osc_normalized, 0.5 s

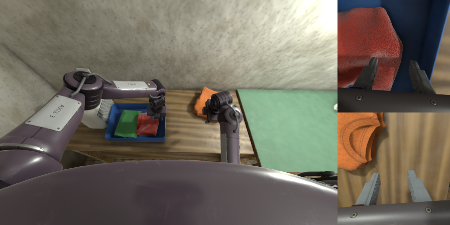R 448 -214 152, 14 0 -99, -99 0 -14, 44. L 494 76 49, 0 9 -100, -1 -100 -9, 50. Base. Head 0 60. Camera 122 -1 779, 50 0 -87, 0 -100 0

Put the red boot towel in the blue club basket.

[0.000, 0.000, 0.000, 0.000, 0.000, 0.000, 0.21, 0.007, 0.009, 0.024, 0.000, 0.000, 0.000, 0.09, 0.000, 0.000, 0.000, 0.000, 0.000]
